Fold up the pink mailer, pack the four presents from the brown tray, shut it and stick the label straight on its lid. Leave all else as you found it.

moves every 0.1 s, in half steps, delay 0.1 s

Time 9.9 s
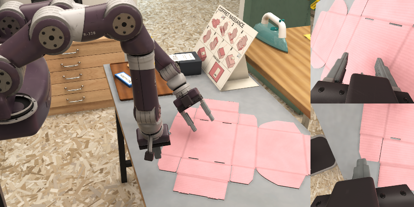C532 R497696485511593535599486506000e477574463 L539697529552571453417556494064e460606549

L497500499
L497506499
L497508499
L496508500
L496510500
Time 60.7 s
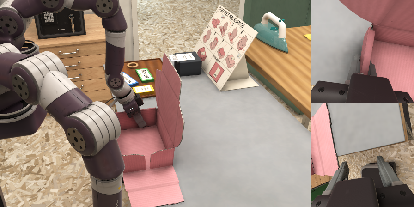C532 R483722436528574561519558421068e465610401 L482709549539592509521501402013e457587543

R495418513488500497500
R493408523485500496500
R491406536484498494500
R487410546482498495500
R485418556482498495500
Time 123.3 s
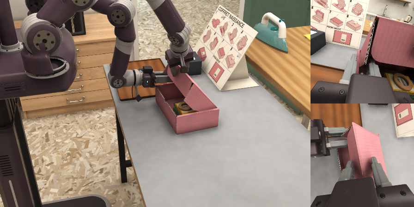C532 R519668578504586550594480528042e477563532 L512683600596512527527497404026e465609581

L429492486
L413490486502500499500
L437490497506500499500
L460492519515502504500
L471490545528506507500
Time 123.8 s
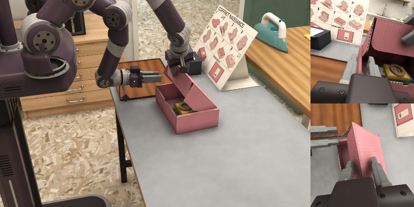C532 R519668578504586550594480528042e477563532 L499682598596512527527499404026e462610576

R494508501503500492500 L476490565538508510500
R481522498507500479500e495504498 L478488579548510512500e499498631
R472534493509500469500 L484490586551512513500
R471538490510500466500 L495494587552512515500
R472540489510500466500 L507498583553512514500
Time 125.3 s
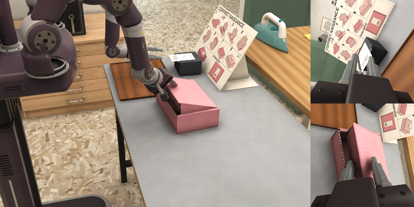C532 R510685576544564563570432520042e466581530 L503682657597518517486596478026e445602645

L505498529521504506500
hold
L498496496
hold
hold
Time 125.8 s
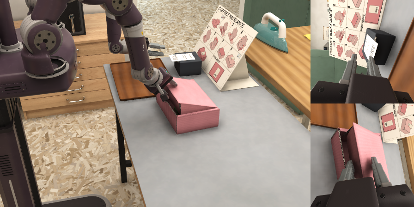C532 R510685576544564563570432520042e466581530 L505682665596520517480598497026e443602649

hold
L500496496
hold
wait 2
R496498497495500513526 L504526505
R496496495491500527500 L508552512
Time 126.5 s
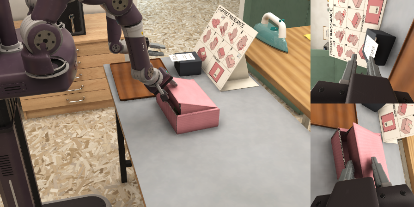C532 R510685576544564563570432520042e466581530 L505682665596520517480598496026e443602648

R496494495488498535500 L510548511
R496492497490498534500 L512528507
R495492494488498535500 L520514504
R494496492487498533500 L526508503
R492506493490498529500 L533504504
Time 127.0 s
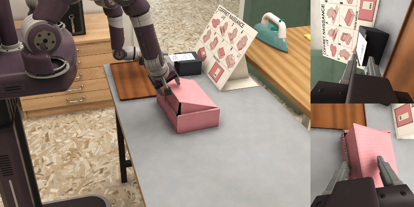C532 R509684575522579557586457527068e472573531 L509691667596520517480598497026e443612648

R490516494492500524500 L533502504
R488532493494500519500 L521500501
R488542494495500513500 L506498499
R491540495497500508500
R494530496498500505500
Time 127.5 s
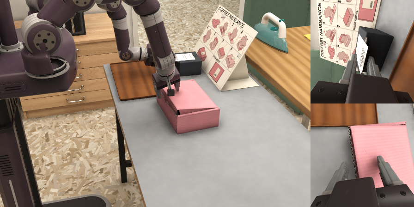C532 R507690574505586551593477530068e479576533 L515693669596520517480598497026e446614646

R496516497
R496506497
hold
hold
hold
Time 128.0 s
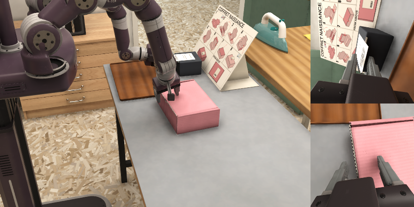C532 R507693574504586551593478530068e480579534 L515693669596520517480598497026e446614646

R502472490 L499498498500500500474
R509444482
R523440478 L498496496
R535458472497500499500 L496498495
R562466463496502495500 L488484494
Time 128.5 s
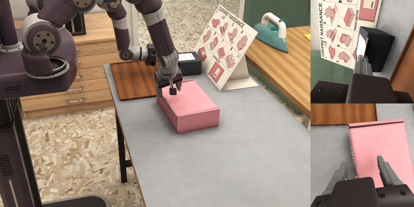C532 R509685571503586550593479530068e480572531 L516692669596520517480598497000e446614646

R585466455495502494500 L479466493
R593464448495502494500 L467442492
R594464446494502492500 L463428491500500500500
R592464447494502492500 L468434484
R587468451495502494500 L478450473
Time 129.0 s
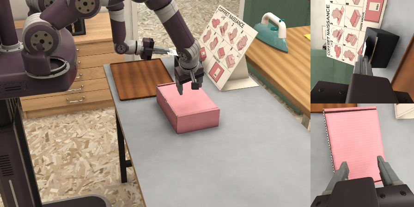C532 R530677559508588546593476530068e485570522 L510682667596521518479598496000e444602648

R556480468496502495500 L491470449500500500500
R521492488 L501482424502498499500
L506492406501496497500
L509496395
L509500391499498498500
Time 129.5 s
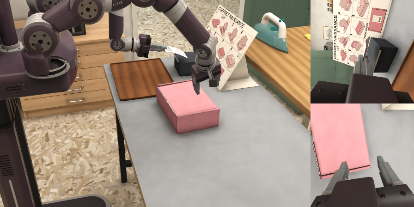C532 R542673552511590543592475530068e487571518 L508675653596521519479598496000e449594639

L511500390500496500500
L511500390
L510498393501498497500
L508500392499496498500
L510500393500496500500
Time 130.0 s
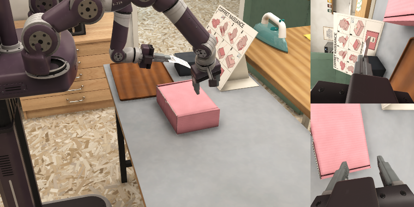C532 R542673552511590543592475530068e487571519 L511675624595521522480598496000e460595612

L510500393500496500500
L510500393
L510500393500496500500
L511500395500496500500
L508500394
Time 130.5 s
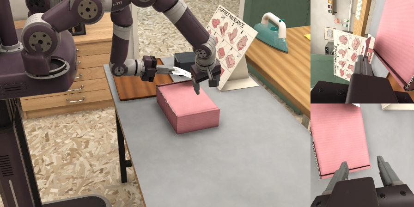C532 R542673552511590543592475530068e487571519 L514676596594521525480598495000e460595580

L509500395500498500500
L508500394500496500500
L508500403498496501500
L504500436
L500498478
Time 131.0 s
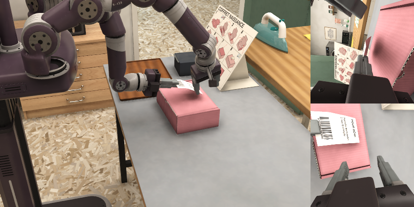C532 R542673552511590543592475530068e487571519 L517676568594520529480598494000e453596557

hold
hold
hold
hold
L496498502
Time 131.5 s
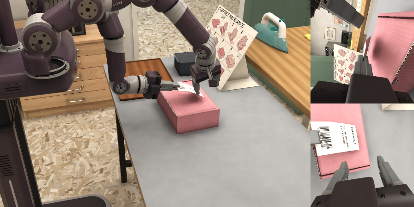C532 R542673552511590543592475530068e487571519 L518676566593521529480598494000e452596555

L496498506
hold
hold
L498498501
hold
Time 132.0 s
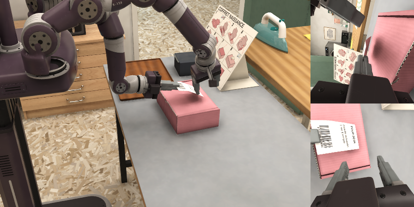C532 R542673552511590543592475530068e487571519 L517676566593521529480598494000e452596555

R494504516500500500460 L501506502
R491516546500500500460 L504522505
R487526571500500500460 L505532506
R487528575499500498470 L501530506
R486528567 L493530503502500499500
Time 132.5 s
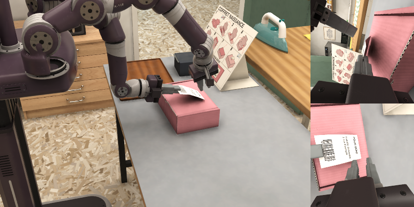C532 R541677562511590543592475530007e487575524 L519681567593521529480598494000e453601556

R489526550 L486534498
R490528534 L485532496500500500500
R492534524 L492516497
R494532516 L497504499
R497516508
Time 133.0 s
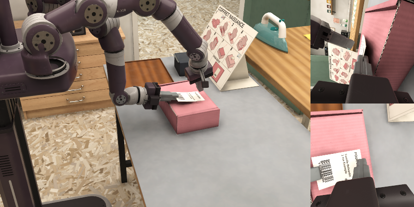C532 R539686573511590543592475530000e487582532 L517688566593520529481598494000e452608555

hold
R498496501
hold
R498500501
R498504501
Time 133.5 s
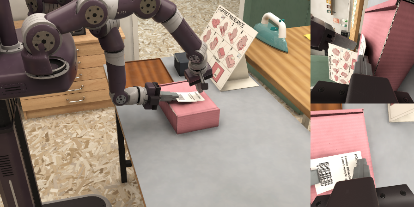C532 R539687573511590543592474530000e487584532 L517688566593521529480598494000e452608555

R498508501
R497510499502502499500
R496510500
R496510500
R496510500
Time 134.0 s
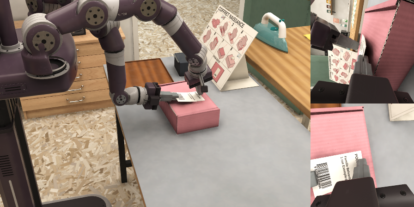C532 R539690573512589543592474529000e487586532 L517688566593521529480598494000e452608555

R498510501
R498510501
R498498501
hold
L498498501
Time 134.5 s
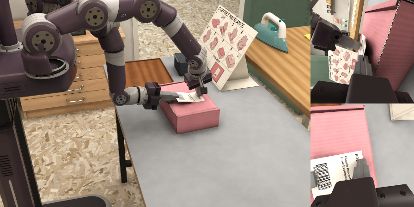C532 R539691573512589543592474529000e487588532 L517688566593521529480598494000e452609555

hold
hold
hold
R498500501 L498498501500500500514
R498502501 L493498499
L464494491
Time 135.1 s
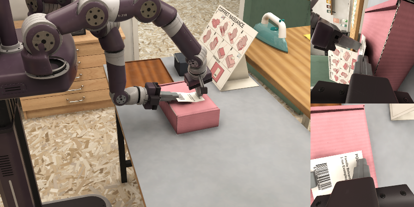C532 R539691573512589543592474529000e487587532 L517688566593521529480598494001e452608555

L437490484500504500500
L438492490500518504500
L457496503501530506500
L473500513500540509500
L477502518501548511500
